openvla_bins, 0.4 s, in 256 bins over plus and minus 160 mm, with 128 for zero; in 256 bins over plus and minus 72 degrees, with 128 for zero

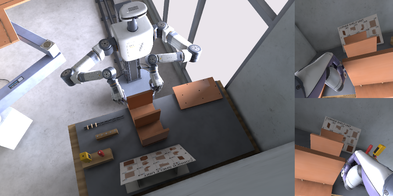R -143 23 1344, 37 54 75, 12 78 -62, 0, tips 21 44 80, 18 45 124, 6 44 75, -10 40 66, -23 38 59. L 38 -41 1373, -16 73 66, -55 -63 55, 0, tips 21 -44 80, 17 -51 125, 6 -44 74, -10 -40 66, -22 -39 60. Base. Camera 1412, 0 -43 -90

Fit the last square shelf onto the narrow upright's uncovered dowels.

128 125 120 128 128 128 0 128 128 128 127 131 129 128 128 128 128 128 128 128 128 128 128 123 122 128 128 128 0 128 128 128 128 128 128 128 128 128 128 128 128 128 128 128 128 128 128
